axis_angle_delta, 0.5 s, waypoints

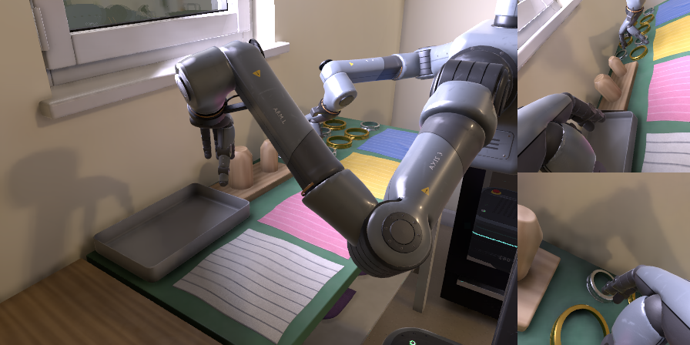R 534 -127 842, 0 -1 -100, 92 -38 0, 96, tips 17 -13 122, 29 106 123, 6 107 125, -13 40 67. L 447 392 1005, 0 -1 -100, -60 80 -1, 96, tips 17 13 122, 29 -106 123, 6 -107 125, -18 -107 121. Base. Camera -34 967 1344, 52 -74 -43, -83 -56 -3

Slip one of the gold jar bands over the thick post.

right position: 0.2 0.2 -4.9; rotation: -0.22 -0.98 0.03 0.7; thumb: 0.0 0.0 0.0; ring: 0.0 0.0 0.0
left position: 0.0 0.0 0.0
base: 0.0 0.0 0.0
